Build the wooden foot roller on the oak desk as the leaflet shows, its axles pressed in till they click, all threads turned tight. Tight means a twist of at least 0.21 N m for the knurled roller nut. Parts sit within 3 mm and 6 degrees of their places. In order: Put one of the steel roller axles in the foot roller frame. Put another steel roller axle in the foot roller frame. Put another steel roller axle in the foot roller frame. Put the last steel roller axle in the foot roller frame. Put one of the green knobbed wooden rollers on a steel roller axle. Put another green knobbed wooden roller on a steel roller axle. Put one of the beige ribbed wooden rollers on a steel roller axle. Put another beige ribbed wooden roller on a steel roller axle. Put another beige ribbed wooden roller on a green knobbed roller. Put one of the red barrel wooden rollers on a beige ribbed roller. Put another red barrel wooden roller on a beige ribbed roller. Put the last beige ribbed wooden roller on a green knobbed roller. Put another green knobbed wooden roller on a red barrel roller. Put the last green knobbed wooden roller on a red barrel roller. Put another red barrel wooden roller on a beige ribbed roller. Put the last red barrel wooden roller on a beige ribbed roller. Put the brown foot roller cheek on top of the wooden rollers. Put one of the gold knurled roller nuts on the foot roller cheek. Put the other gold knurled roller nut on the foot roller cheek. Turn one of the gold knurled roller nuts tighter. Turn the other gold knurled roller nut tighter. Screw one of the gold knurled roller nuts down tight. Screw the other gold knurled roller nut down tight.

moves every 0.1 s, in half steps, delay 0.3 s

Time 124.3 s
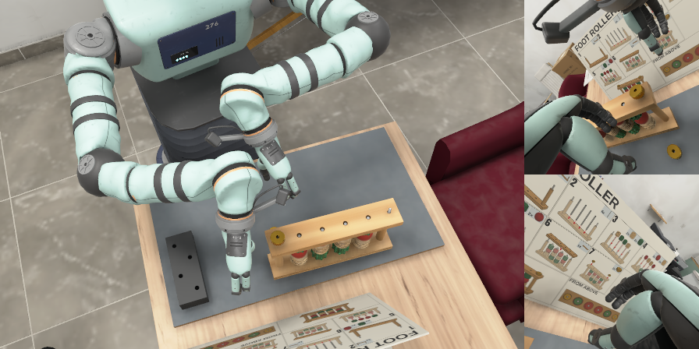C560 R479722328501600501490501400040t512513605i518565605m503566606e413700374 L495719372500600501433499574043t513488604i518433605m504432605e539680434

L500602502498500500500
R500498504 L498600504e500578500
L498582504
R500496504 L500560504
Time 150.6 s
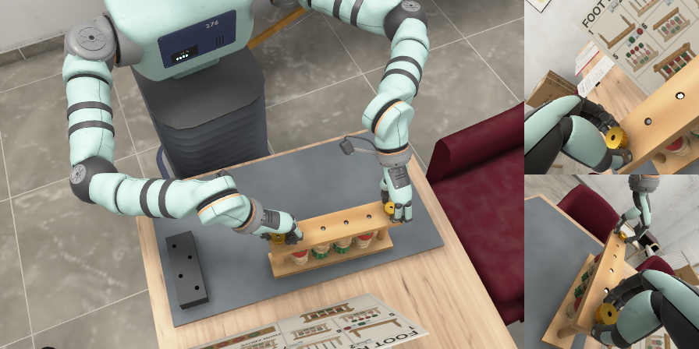C560 R496729351500600500600500508026t513520604i518558605m503558605e409707374 L552729365500600500455500589026t513479605i518440605m503441605e565694457

R498496504498582500500t501514497i500492498m500497499 L496496504500580500500t501486496i500509498m500503499
R497496506498606500500m500497499 L498496504500604500500
R498496504500608500500t503514497i500491498m500497499 L500494504500608500500t500488497i500509498m500504499
R500496504500608500500 L500494502500610500500
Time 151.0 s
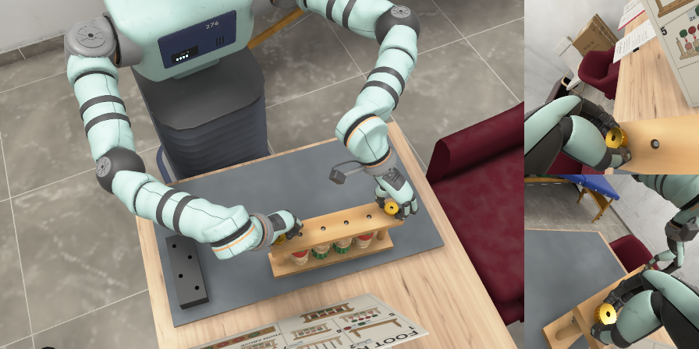C560 R496729350500600501588500548025t513520604i517557605m504557605e419704376 L552729364500600500423500563024t513478605i517441605m504442605e560691450

R500496504500608498500t504513497e494478497 L502496502500610502500
R498496504500608498500 L502496502500610502500
R498496504500608500500t503508499i499495499m500498500 L500496502498610502500t500492498i499505499m500502500
R500496502500608502500t500501500i500499500m500499500 L500494500498608502500t500499500i500501500m500501500
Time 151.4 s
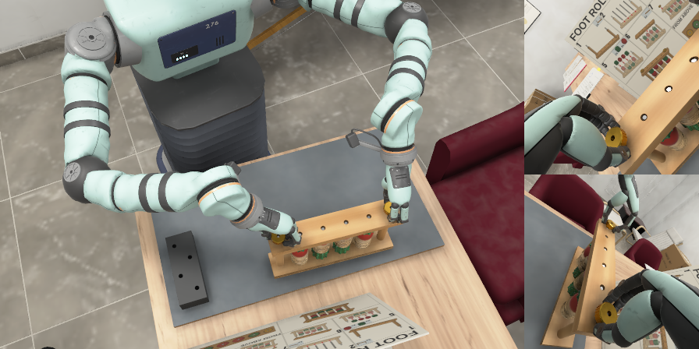C560 R496729351499600500595501468022t511522604i518557605m504556604e405704373 L552729365501600501493499600022t513477604i518442605m503443605e566698459

R500494502498574500500t500499500i500501500m500501500 L498494502500574500500t500501500i500499500m500499500
R498496502498490500500t500498500m500501500 L496496502500490500500t499502500i500499500m500498500
R498496502498420502500t501498500i500502500m500502500 L494496503500420500500t499502500i500499500m500497500
R496496502498396500500t501498500i500503500m500503500 L496494504498396500500t499502500i500498500m500497500
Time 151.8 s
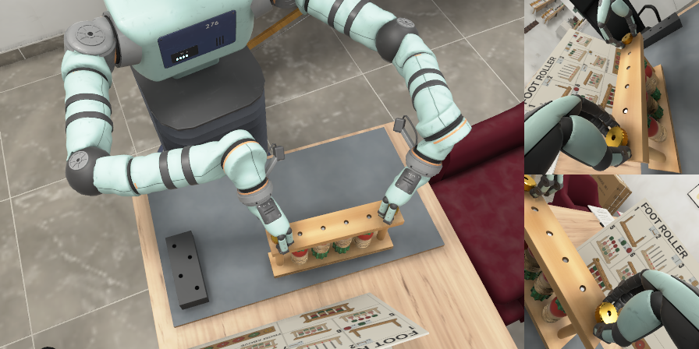C560 R496729351501600501541501409023t511521604i518557606m503557605e411696374 L553729364500600500569499572023t515477605i518441605m503443605e560701450

R496496500500392500500t500497500m500503500 L496496504498392500500t499502500i500497500
R496496498500390500500t500498500i500503500 L496498502500392500500i500498500
R498498498500390500500t502506500i500495500m500496500 L498498500500392502500t499496500i500501500m501504501
R498498498500392498500 L498496500498392500500i500501500
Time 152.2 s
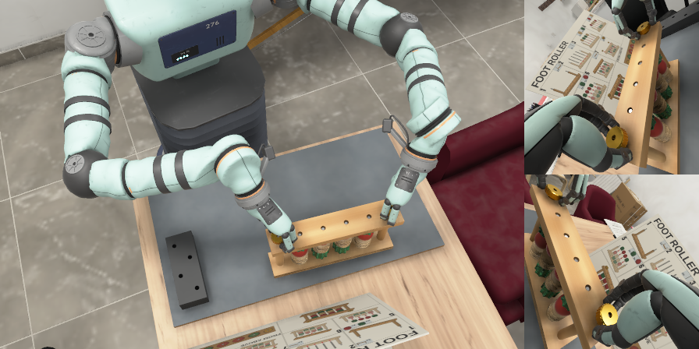C560 R496729351500600500573500431028t511519605i518560606m503559605e406701373 L553729365501600501535499594028t514480605i518439606m503440605e565700457

R500498502500392498500m500495500 L498496500498392500500m500505500
R500496502498392500500t500503499i499497499m500501500 L498496502500392500500t500497499i499503499m500501499
R498496504498426500500t499509497i499495498m500500499 L498494502500424498500t502491498i499507499m500502499
R498496504498510500500t499514496i499492497m500498499 L498494502500510498500t502486496i499509498m500503498
